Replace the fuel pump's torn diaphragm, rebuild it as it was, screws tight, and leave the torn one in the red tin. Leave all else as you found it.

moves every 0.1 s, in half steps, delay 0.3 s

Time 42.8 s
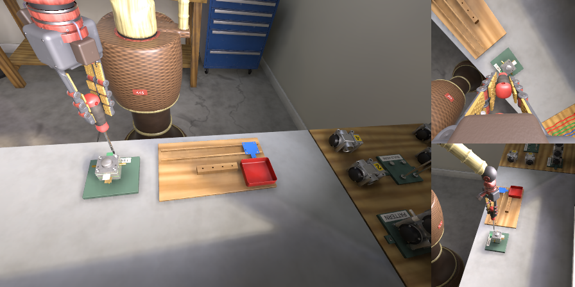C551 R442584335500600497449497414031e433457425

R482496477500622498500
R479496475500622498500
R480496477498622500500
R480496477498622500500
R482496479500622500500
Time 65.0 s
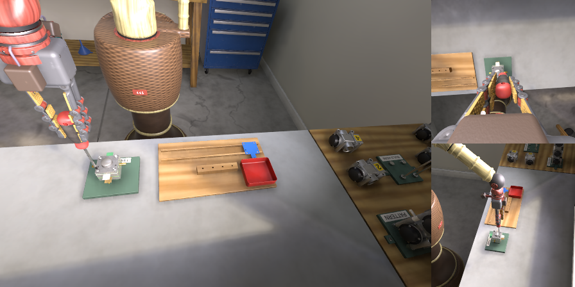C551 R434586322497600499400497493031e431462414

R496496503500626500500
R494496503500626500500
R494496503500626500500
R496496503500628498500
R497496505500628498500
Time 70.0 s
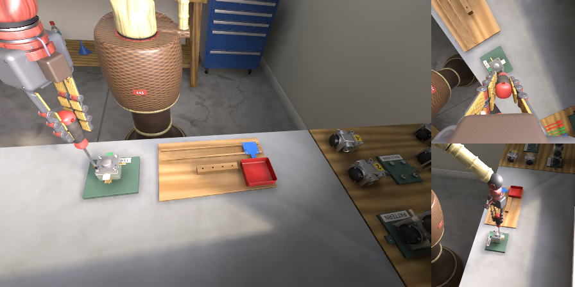C551 R435586323500600497463497407031e430461415

R498496500500626500500
R498496500500626498500
R496496501500626498500
R496496501500628498500
R496496503500628500500
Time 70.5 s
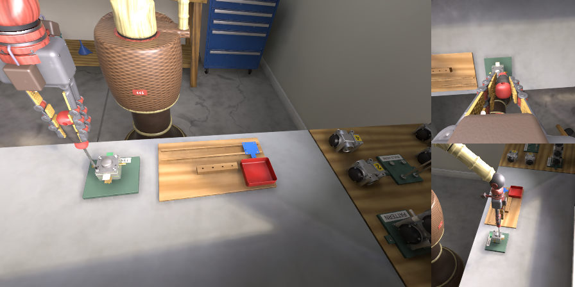C551 R434586322497600499400497493031e431462414

R496498503500626500500
R496498503500626498500
R496496503500626498500
R494496503500628498500
R495496505500628500500
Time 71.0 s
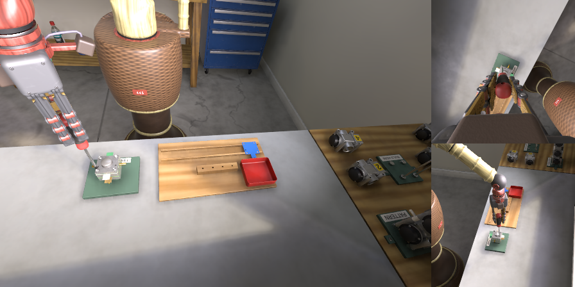C551 R434586322498600502450497586031e431463412

R497496505500626500500
R499496504500626500500
R499496504500618500500
R499496504500578500500
hold
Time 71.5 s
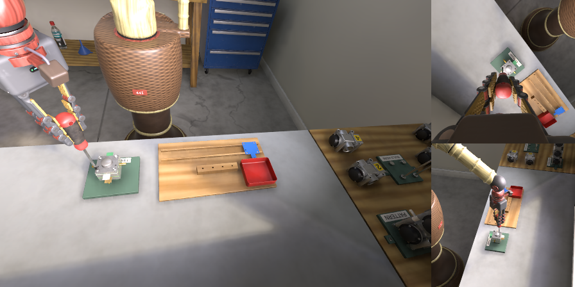C551 R433586322501600503547497588031e429463412

hold
R500496502500500500500
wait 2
R498504502
R498510502500492500500
R498508500500454500500
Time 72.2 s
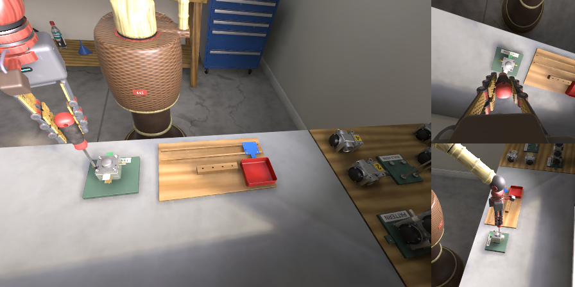C551 R433586323502600502587497549031e429463412

R498502500498410500500
R500502500498384500500
R502502500498376500500
R502502500500376500500
R502502500500376500500
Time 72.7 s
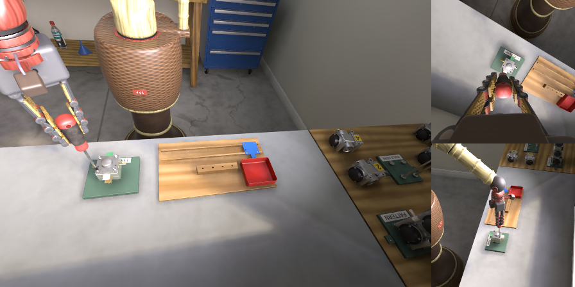C551 R433587322501600503568497573031e429464411

R502502502500378498500
R503502504500378498500
R501502504500376498500
R501502506500376498500
R501502506500376498500
